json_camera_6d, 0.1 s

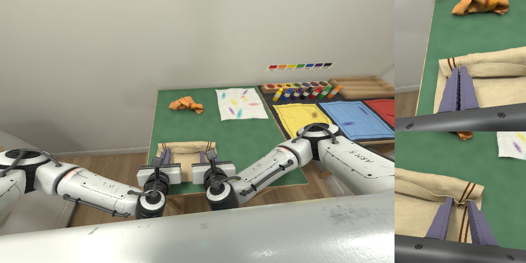R 40 93 544, -6 -23 97, 100 -6 5, 30. L -126 86 551, -7 -36 93, 100 -6 5, 3. Base. Head -6 54. Camera 1323, 0 -58 -81
{"right": {"position": [0.040, 0.093, 0.544], "rotation": [-0.050, -0.970, -0.236, 0.997, -0.062, 0.046], "gripper": 0.030}, "left": {"position": [-0.126, 0.086, 0.551], "rotation": [-0.039, -0.930, -0.364, 0.997, -0.060, 0.046], "gripper": 0.003}, "base": [0.000, 0.000, 0.000], "head": [-0.098, 0.949]}

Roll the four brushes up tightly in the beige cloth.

{"right": {"position": [0.041, 0.095, 0.542], "rotation": [-0.051, -0.974, -0.220, 0.997, -0.062, 0.046], "gripper": 0.030}, "left": {"position": [-0.126, 0.086, 0.551], "rotation": [-0.039, -0.931, -0.364, 0.997, -0.061, 0.047], "gripper": 0.003}, "base": [0.000, 0.000, 0.000], "head": [-0.101, 0.949]}
